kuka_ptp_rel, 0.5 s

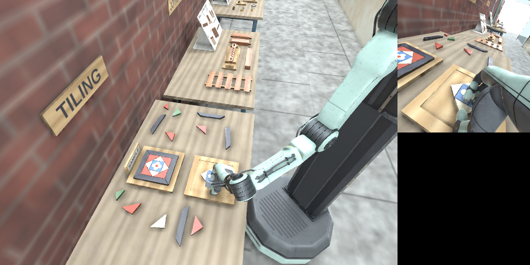R joints -2 15 72 -40 -97 133, 566 -136 27, 28 -20 -94, -58 -81 0, 14, tips 22 33 129, 23 80 131, 8 52 87, -13 49 77. Torso joints 779. Base. Camera 861 268 894, -34 -59 -74, -87 50 0

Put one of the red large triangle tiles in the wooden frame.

PTP_REL {A1 7.05, A2 -7.08, A3 13.40, A4 -3.37, A5 1.78, A6 7.89}
GRIP(28.2)
SET_thumb({thumb_x -0.2, thumb_y -9.0, thumb_z 0.9})
SET_index({index_x -0.8, index_y 8.6, index_z -1.0})
SET_middle({middle_x 0.0, middle_y -0.3, middle_z 1.6})
SET_ring({ring_x 0.0, ring_y -0.6, ring_z 1.7})
